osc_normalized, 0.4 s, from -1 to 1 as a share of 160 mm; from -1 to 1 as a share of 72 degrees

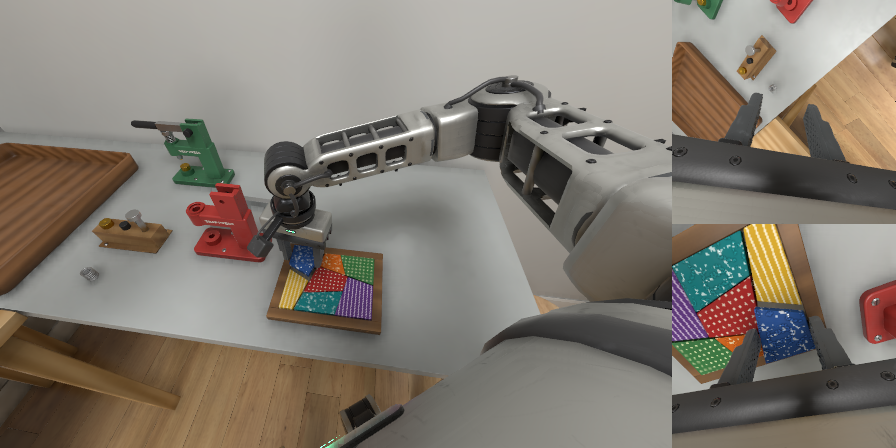R 400 -101 50, 0 0 -100, 67 74 0, 54. L 424 190 332, 37 -3 -93, -93 7 -37, 46. Base. Head -26 49. Camera 110 -34 477, 59 -29 -75, -44 -90 0

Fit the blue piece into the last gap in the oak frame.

[0.000, -0.001, -0.039, 0.000, 0.000, 0.000, 0.19, 0.000, 0.000, 0.000, 0.000, 0.000, 0.000, 0.16, 0.000, 0.000, 0.000, 0.000, 0.000]
